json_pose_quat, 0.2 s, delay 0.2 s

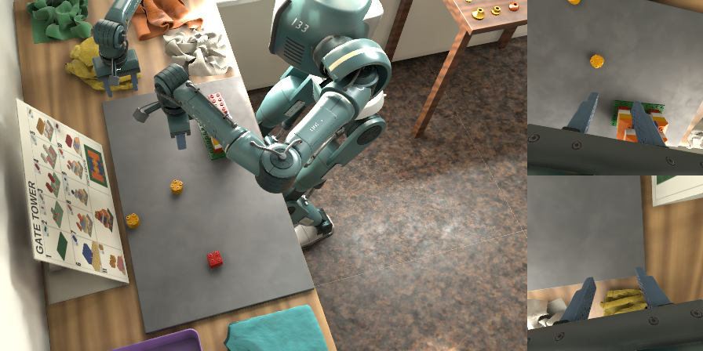R 544 -122 115, 1 0 -100, 100 -3 1, 60. L 455 123 181, -1 0 -100, -15 -99 1, 50. Base. Camera 626 933 1373, -23 -45 -86, -92 38 5
{"right": {"position": [0.544, -0.122, 0.115], "rotation": [0.002, 0.719, 0.695, 0.004], "gripper": 0.060}, "left": {"position": [0.455, 0.123, 0.181], "rotation": [0.003, 0.997, -0.077, -0.003], "gripper": 0.050}, "base": [0.000, 0.000, 0.000]}

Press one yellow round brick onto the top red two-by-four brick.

{"left": {"position": [0.532, 0.172, 0.129], "rotation": [-0.002, 0.994, -0.110, -0.001]}}
